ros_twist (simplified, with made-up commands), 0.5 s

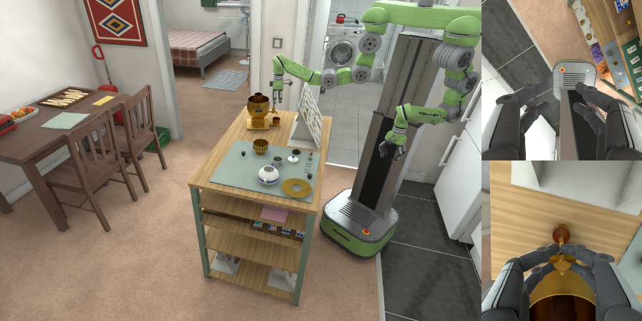R 345 -592 1037, 1 0 -100, 67 75 0, 0, tips 18 -10 142, 18 5 140, -18 22 146, -18 -21 146. L 237 134 934, 0 0 -100, 0 -100 0, 40, tips 18 28 146, 18 -28 146, -18 -28 146, -18 28 146. Base. Camera 1612 569 1794, -52 -63 -58, -77 64 -2

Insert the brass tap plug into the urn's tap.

right_twist: {linear: {x: -0.001, y: 0.000, z: -0.006}, angular: {x: 0.01, y: 0.00, z: 0.00}}
right_gripper: {position: 0.000}
right_thumb: {thumb_x: 0.000, thumb_y: 0.000, thumb_z: 0.000}
right_index: {index_x: 0.000, index_y: 0.000, index_z: 0.000}
right_middle: {middle_x: 0.000, middle_y: 0.000, middle_z: 0.000}
right_ring: {ring_x: 0.000, ring_y: 0.000, ring_z: 0.000}
left_twist: {linear: {x: 0.000, y: 0.000, z: 0.000}, angular: {x: 0.00, y: 0.00, z: 0.00}}
left_gripper: {position: 0.040}
left_thumb: {thumb_x: 0.000, thumb_y: 0.000, thumb_z: 0.000}
left_index: {index_x: 0.000, index_y: 0.000, index_z: 0.000}
left_middle: {middle_x: 0.000, middle_y: 0.000, middle_z: 0.000}
left_ring: {ring_x: 0.000, ring_y: 0.000, ring_z: 0.000}
cmd_vel: {linear: {x: 0.000, y: 0.000}, angular: {z: 0.000}}
